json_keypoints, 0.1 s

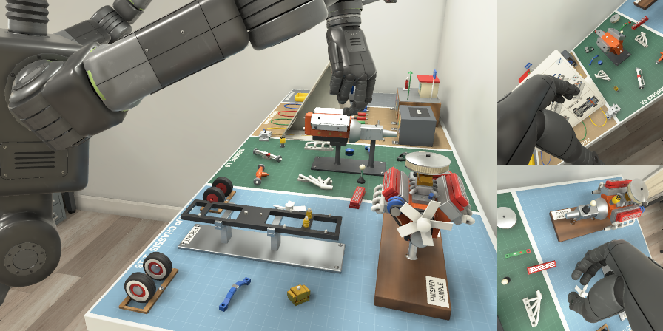R 551 -271 987, 8 37 -92, -19 -90 -38, 17, tips 15 32 123, 23 64 124, 6 65 124, -10 40 65, -21 39 58. L 549 253 1115, 0 0 -100, -62 78 0, 96, tips 15 12 123, 21 -106 124, 4 -106 125, -13 -107 122, -28 -104 102. Base. Camera -1 -848 1181, 47 80 -38, 86 -51 -2
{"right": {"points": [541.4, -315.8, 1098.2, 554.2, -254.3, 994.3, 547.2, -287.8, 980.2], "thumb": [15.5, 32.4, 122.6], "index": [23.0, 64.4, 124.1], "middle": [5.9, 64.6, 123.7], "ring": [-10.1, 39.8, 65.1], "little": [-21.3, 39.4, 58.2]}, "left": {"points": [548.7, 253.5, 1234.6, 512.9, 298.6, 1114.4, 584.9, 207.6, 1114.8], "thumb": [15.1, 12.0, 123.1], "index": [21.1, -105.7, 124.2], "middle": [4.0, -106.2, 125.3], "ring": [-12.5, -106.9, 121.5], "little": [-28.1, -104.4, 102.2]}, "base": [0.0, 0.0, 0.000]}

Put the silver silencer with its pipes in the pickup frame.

{"right": {"points": [532.3, -315.3, 1092.2, 569.0, -256.6, 991.1, 545.0, -295.3, 972.0], "thumb": [15.3, 24.5, 124.4], "index": [23.3, 69.4, 125.4], "middle": [5.9, 69.7, 125.3], "ring": [-10.2, 39.8, 64.8], "little": [-21.1, 39.4, 59.6]}, "left": {"points": [548.6, 253.4, 1234.7, 512.7, 298.6, 1114.5, 584.8, 207.7, 1114.8]}}
